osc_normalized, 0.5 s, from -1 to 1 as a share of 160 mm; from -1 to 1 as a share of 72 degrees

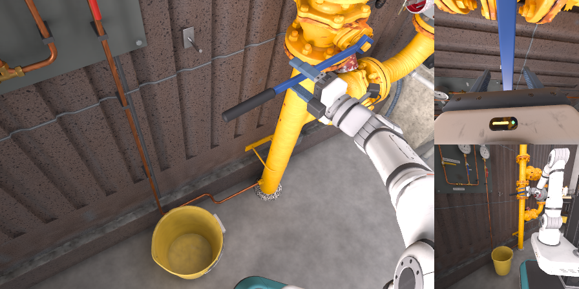R 252 -491 1020, 81 -58 -6, -17 -13 -98, 73. Camera 284 79 1568, 13 -52 -84, -96 -28 2

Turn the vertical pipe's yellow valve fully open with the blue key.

[0.190, 0.150, -0.033, -0.204, 0.160, -0.095, -1.00]
